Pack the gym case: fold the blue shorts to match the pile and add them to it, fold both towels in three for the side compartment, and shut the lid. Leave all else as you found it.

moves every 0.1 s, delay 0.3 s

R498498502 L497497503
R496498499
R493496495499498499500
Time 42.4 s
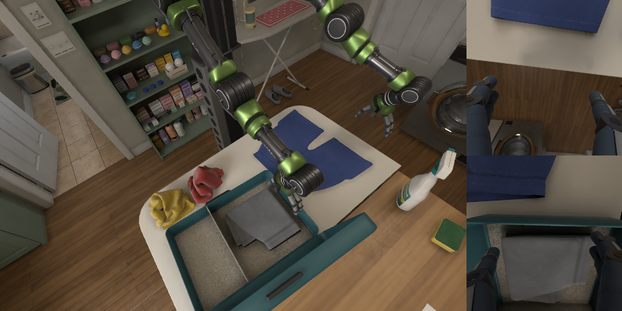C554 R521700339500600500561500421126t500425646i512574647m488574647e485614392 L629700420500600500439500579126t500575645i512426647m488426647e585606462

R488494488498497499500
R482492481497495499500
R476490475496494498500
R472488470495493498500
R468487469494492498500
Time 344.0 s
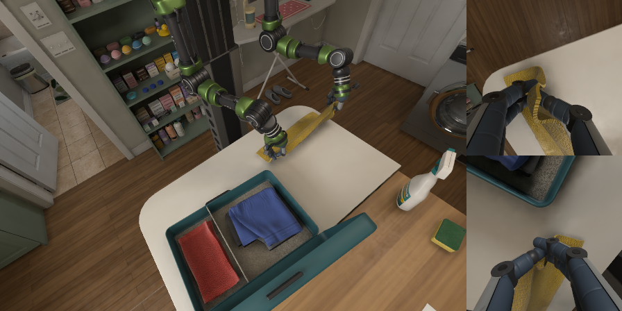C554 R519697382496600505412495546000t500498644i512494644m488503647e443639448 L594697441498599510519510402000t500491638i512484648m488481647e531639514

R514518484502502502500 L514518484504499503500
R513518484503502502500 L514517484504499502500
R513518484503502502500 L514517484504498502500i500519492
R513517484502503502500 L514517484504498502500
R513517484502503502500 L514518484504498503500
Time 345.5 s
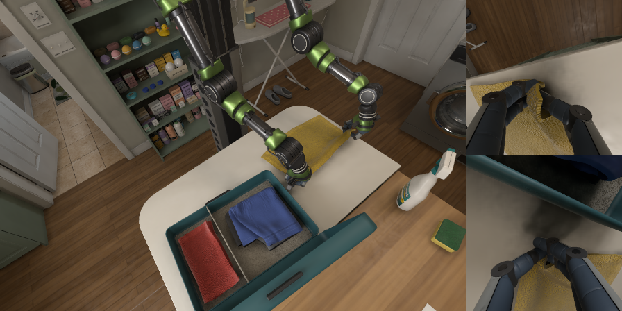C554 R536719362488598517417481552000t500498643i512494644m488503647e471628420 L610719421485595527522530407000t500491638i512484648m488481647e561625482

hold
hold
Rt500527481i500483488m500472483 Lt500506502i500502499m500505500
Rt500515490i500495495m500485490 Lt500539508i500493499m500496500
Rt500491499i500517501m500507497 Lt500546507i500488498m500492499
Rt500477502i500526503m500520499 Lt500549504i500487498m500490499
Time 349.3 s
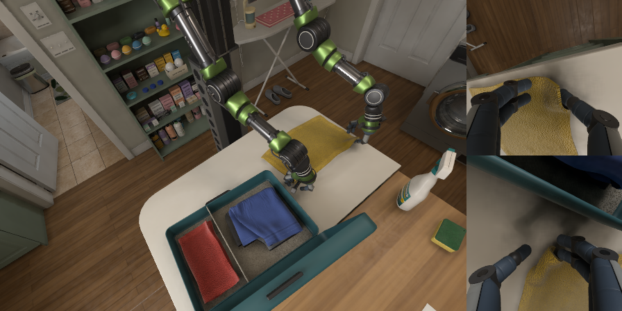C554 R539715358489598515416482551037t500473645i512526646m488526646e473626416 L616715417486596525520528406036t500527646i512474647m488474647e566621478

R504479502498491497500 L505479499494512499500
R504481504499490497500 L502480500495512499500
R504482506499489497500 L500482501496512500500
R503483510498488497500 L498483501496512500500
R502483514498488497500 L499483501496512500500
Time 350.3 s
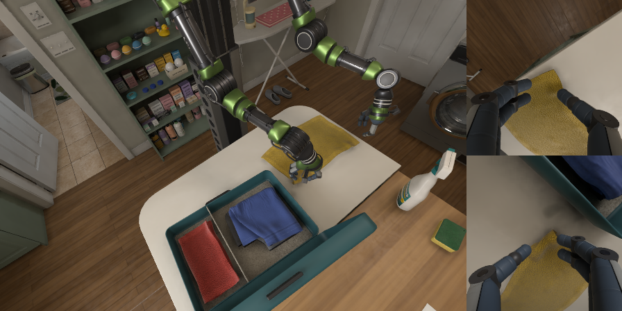C554 R543700363494600506403493523037t500473645i512526646m488526646e468631424 L619699416494599515486514402036t500527646i512474647m488474647e563625484

R500488525499491498500 L494489505497510500500
R500491521499493498500 L495491504498508500500
R500493516499494499500 L496493503498506500500
R499497510
L498498502
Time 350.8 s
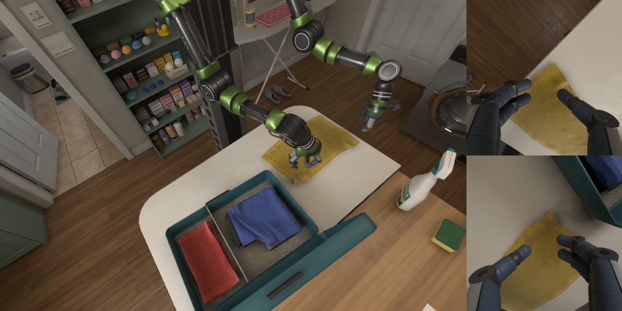C554 R544694373497600503400497508037t500473645i512526646m488526646e463634430 L617694418497599511470509405036t500527646i512474647m488474647e561627487

hold
hold
R499499500
hold
hold
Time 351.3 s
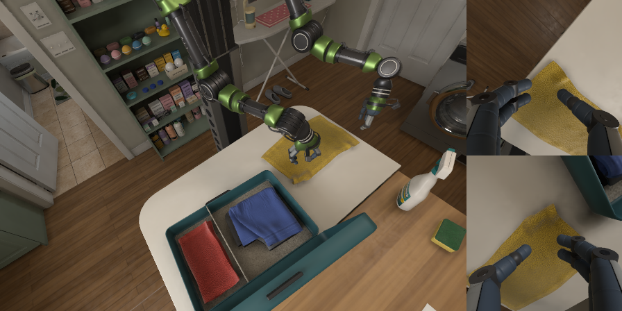C554 R545694376498600503400497504037t500473645i512526646m488526646e462635432 L617693418497599510467508406036t500527646i512474647m488474647e561628488

R499502501 L499502500
R499508501e501508498 L499508500e502507498
R499517501e501517498 L499517500e502516498
R499525500e502524498 L499525501e502523498
R499528500e502525498 L499528501e502524498
R499527500e502524498 L499527501e502523498
R499521501e501524499 L499521500500500500500e502523498
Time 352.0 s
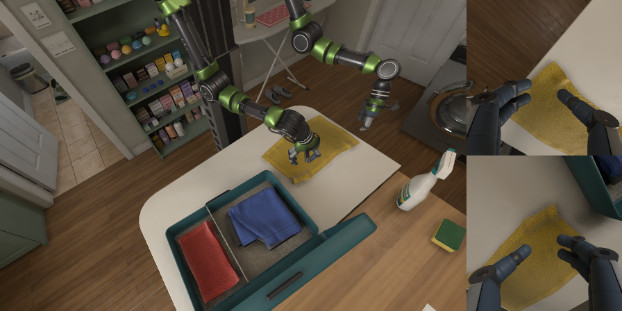C554 R544698376498600503400497504037t500473645i512526646m488526646e462639432 L617698418497599510467509406036t500527646i512474647m488474647e561632487

R499512501e501518499 Le501517498
L499503501
hold
hold
hold
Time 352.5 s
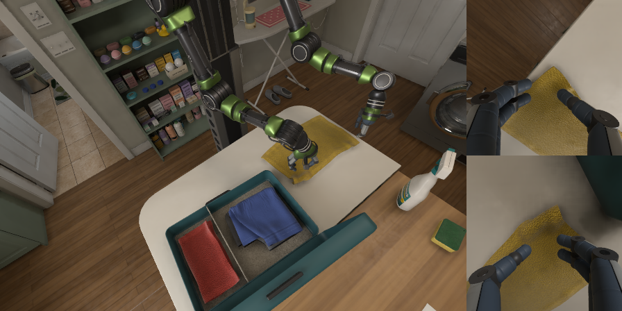C554 R545707376498600503400497504037t500473645i512526646m488526646e462648432 L617707418496599510467509406036t500527646i512474647m488474647e561641487

L499500500
Rt500503500i500497500m500498500 Lt500496500i500504500m500504500
R500499504500499500500t500503499i500498500 L499500500500501500500t500494499i500505499m500505499
R501499510500498499500t500514496i500490498m500490498 L499499501500502500500t500497500i500503500m500503500
R503499518500496499500t500501500i500500501m500499500 L498499501499503500500t500493498i500506499m500506499
R504500525500494499500t500510497i500492498m500492498 L498499501499505500500t500500501i500501500m500501500
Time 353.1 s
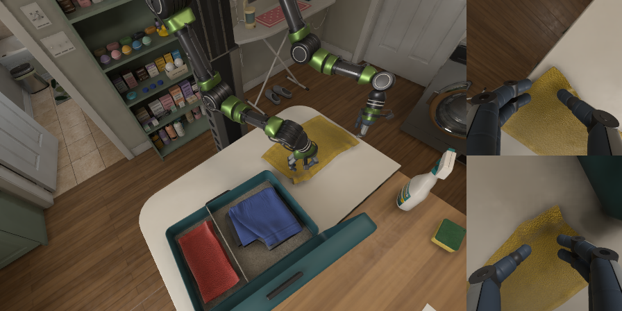C554 R545707376498600503400497504035t500474645i512525646m488526646e462648432 L617707418496599510467509406033t500526646i512475647m488475647e561641487

R506500531500493500500t500496502i500502501m500502501 L498500501499506500500t500501500
R508500535499492499500m500501501 L499501501499507501500i500498500
R510500537499491499500 L499501501499508501500
R511500538499490499500 L499501501499508501500
R512500538500490499500 L499500501499508500500
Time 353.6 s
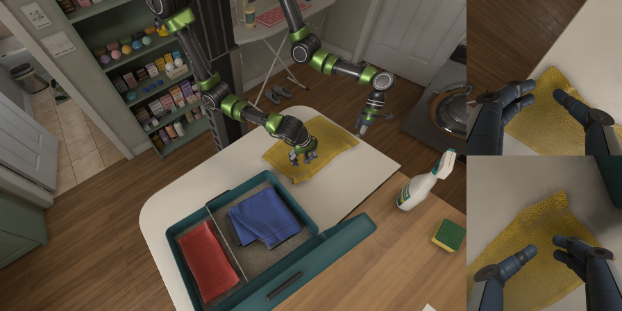C554 R547707385498600502400498497022t500481644i512520646m488520645e461649436 L617707418497599510461508408026t500522645i512479646m488479646e562641487

R512500537500491499500 L498500501499508500500
R512500537500491499500 L498501501499508500500
R513500536500491499500 L498501501498508500500
R514501536500491499500 L498501501498508501500
R515501535500491499500 L498501501499508501500
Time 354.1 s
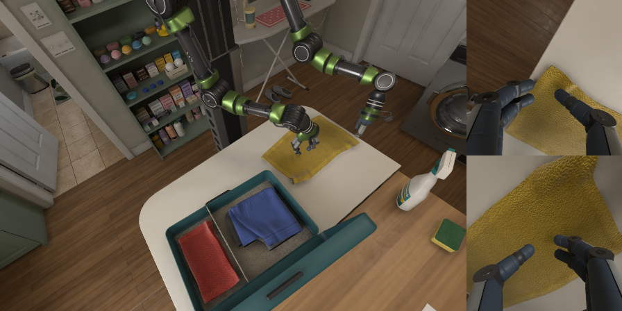C554 R553708401499600501402499483027t500477645i512522646m488522646e460650440 L617708419497600509450506414028t500523645i512478646m488479646e563640486

R515500535500491499500 L498501501499507500500
R516500535499491499500 L497501501499507500500
R516501535499492499500 L497501501498507499500
R517501535499492499500 L497500501498507499500
R518501535500492499500 L497501502498507499500
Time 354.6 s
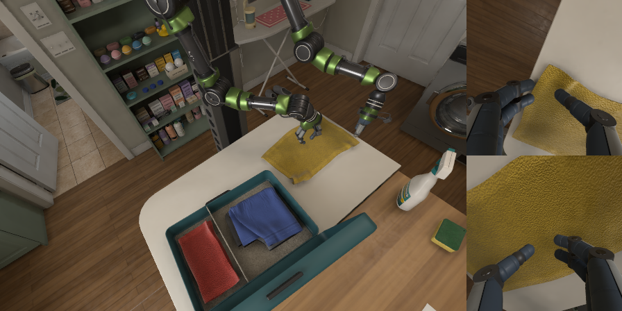C554 R560708417500600500405500469027t500477645i512522646m488522646e463650443 L616709419497600507440504420028t500523645i512478646m488479646e564639486

R518501535500492499500 L497501502498506500500
R519502534500492499500 L497502502498506500500
R520502533499492499500 L497501502498507499500
R521502532499493499500 L497502502498507499500
R522502531499493499500 L497502502498507499500
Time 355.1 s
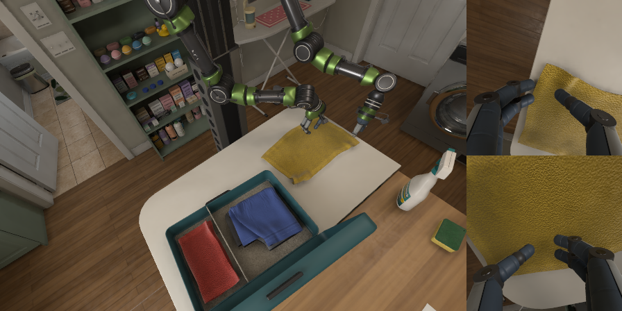C554 R569709432501600499410500457027t500477645i512522646m488522646e468648445 L616710419498600504432502427028t500523645i512478646m488479646e564640486

R522503530500493500500 L498503501498507500500
R525504528500493499500 L498504501498507500500
R526507528500494499500 L498506501499507500500
R527510527500495499500 L497508502500507500500
R522513522500496500500 L498510502500506500500
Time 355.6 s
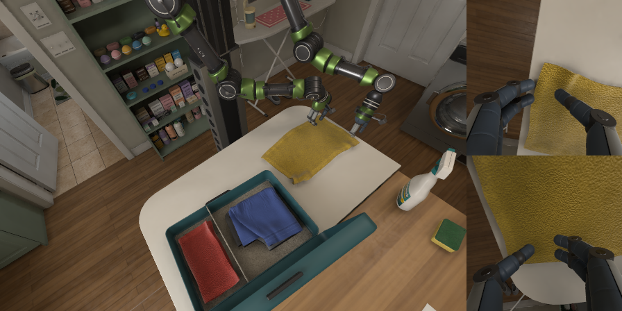C554 R579710446502600498415500447027t500477645i512522646m488522646e479645447 L615711420500600501424500434028t500523645i512478646m488479646e564640486

R515515515 L498513501500504500500
R507516507 L498515501500502499500
R502514503 L498514500
R499509501 L498510500
hold
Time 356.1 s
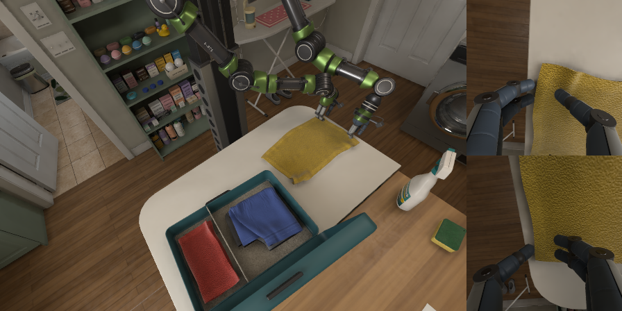C554 R590717455502600497419500442027t500477645i512522646m488522646e491638450 L615717420499600500419500441028t500523645i512478646m488479646e566638485

hold
hold
R498500500
hold
R498501500 L499500500
R499501500
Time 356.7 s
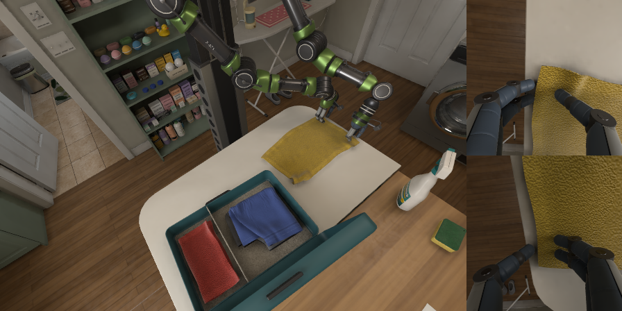C554 R590719455502600497419500442027t500477645i512522646m488522646e492637450 L615720420500600500419500442028t500523645i512478646m488479646e566638484

R499502500 L498501501
R499502500
R498502500
R499502500 L499499500
R499502500 L499500500
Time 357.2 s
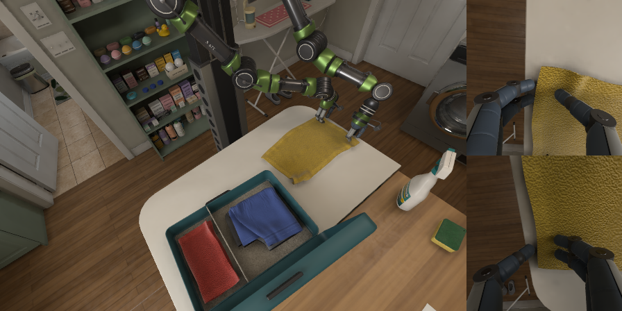C554 R590721455502600497419500442027t500477645i512522646m488522646e492637450 L615720420500600500419500442028t500523645i512478646m488479646e566638484

hold
hold
Rm500501501
hold
hold
R497502500t500504500i500495500m500496500 L498499500t500496500i500504500m500504500
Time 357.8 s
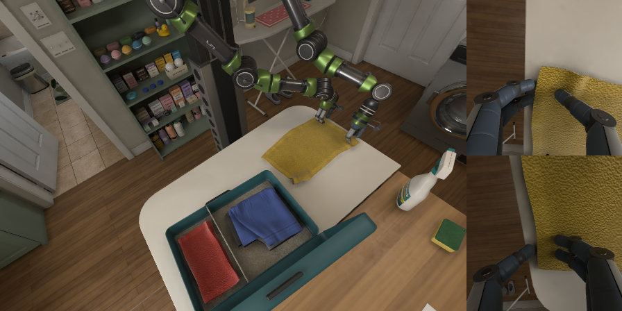C554 R590721455502600497418500442028t500477645i512522646m488522646e493636450 L615721420500600500419500442028t500523645i512478646m488479646e566637484

R496501499 L497499499
R495501498t500504500 L496499498i500504500m500504500
R495501498t500504500i500495500m500496500 L495499498t500496500i500504500m500504500
R495501498t500504500i500495500m500496500 L495500498t500496500i500504500m500504500
R495501498t500504500m500497501 L495500498t500496500i500504500m500504500
R494501497t500504500i500495500m500497501 L495500497t500496500i500504500m500504500
R494501497t500504500i500496500m500497501 L495501497t500496500i500504500m500504500
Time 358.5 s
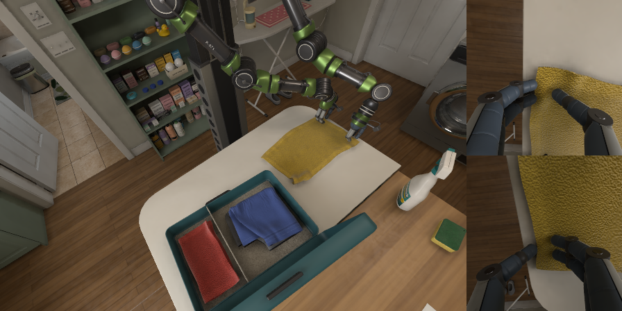C554 R589721454502600497418500442016t500483645i512516646m488517646e491638449 L614721420500600500419500442017t500518645i512483646m488484646e566638484

Rt500504500i500496500m500497501 Li500504500m500504500
Rt500505500i500496500m500497501 Lt500497501i500505500m500504500
R497502499t500505500i500496501m500497501 L498500500t500497501m500504500
Rt500505500i500496501m500496501 Lt500497501i500505500m500504500
R498502500t500506499i500495500m500496500 L499501501t500495500i500505500m500505500
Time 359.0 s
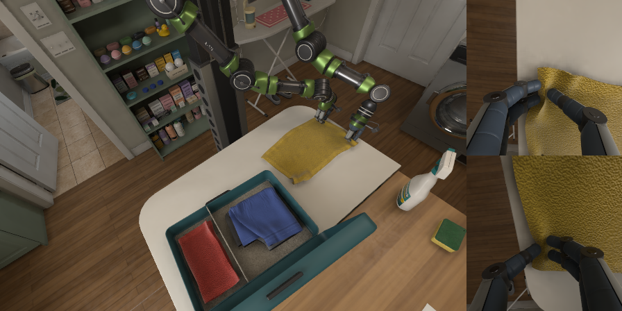C554 R588721454502600497418500442006t500487645i512511646m488511646e490639449 L612721419500600500419500442007t500512645i512488646m488489646e565638484

Rt500502499i500494499m500495500 Lt500495500i500505500m500505500
Ri500493499m500494500 Lt500499500i500506500m500506500
Rt500507497i500495498m500496499 L499502501500500500500t500499499i500507499m500507499
Rt500520490i500486493m500488494 Li500508499m500508499
Rt500532481i500478487m500479488 Lt500491497i500506497m500507497
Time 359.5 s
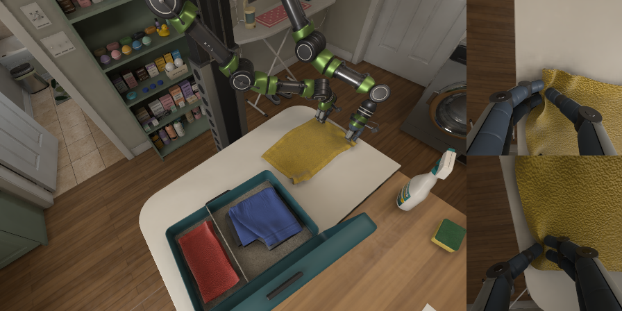C554 R588721453502600497418500442002t500488647i512506647m488507647e490638449 L612720418500600500419500442002t500511647i512492648m488492648e565638484

Rt500535477i500474484m500475485 Lt500478490i500515492m500516492
Rm500476486 Lt500467480i500524485m500524485
Ri500474485 Lt500465476i500528483m500528483
L499502501m500527483
hold
